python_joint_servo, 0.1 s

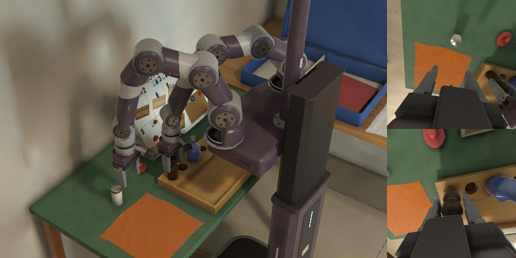R joints -59 54 23 77 0 27 56, 287 195 900, 0 0 -100, 5 -100 0, 55. L joints 39 26 35 105 -1 15 -29, 312 392 963, -1 0 -100, 14 -99 0, 65. Torso joints 829. Base. Camera -749 1337 2293, 49 -61 -62, -78 -63 -1
right.servo_j([-1.035, 0.938, 0.398, 1.340, 0.008, 0.464, 0.978])
right.gripper.move(0.055)
left.servo_j([0.673, 0.453, 0.612, 1.834, -0.019, 0.254, -0.509])
left.gripper.move(0.065)
torso.move(0.829)
base.move(0.000, 0.000, 0.000)

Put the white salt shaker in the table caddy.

right.servo_j([-1.031, 0.843, 0.392, 1.400, 0.008, 0.508, 0.974])
left.servo_j([0.639, 0.535, 0.604, 1.750, -0.014, 0.257, -0.332])
